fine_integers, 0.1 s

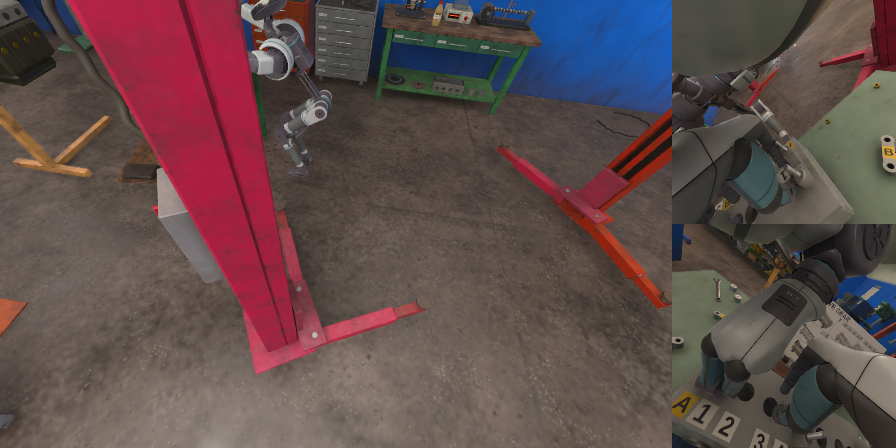R 616 73 151, -1 -10 -99, 100 -5 0, 9, tips 22 37 154, 23 78 155, 9 54 93. L 615 166 128, -1 -9 -100, 99 -12 0, 13, tips 22 -35 153, 23 -81 155, 9 -56 79. Base. Camera -540 2121 1148, 4 -60 -80, -99 -14 6
61609,7252,15052,22240,21161,-1216,869,2167,3716,15367,2336,7828,15458,857,5423,9297,61492,16608,12804,23018,20399,-1052,1311,2244,-3495,15260,2307,-8088,15494,855,-5602,7856,0,0,0

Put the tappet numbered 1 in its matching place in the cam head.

61632,7268,15049,22240,21159,-1220,991,2174,3668,15335,2336,8028,15458,852,5474,9250,61568,16675,12705,23012,20364,-1036,0,2244,-4295,15159,2407,-7188,15293,856,-5557,7893,13,2,0
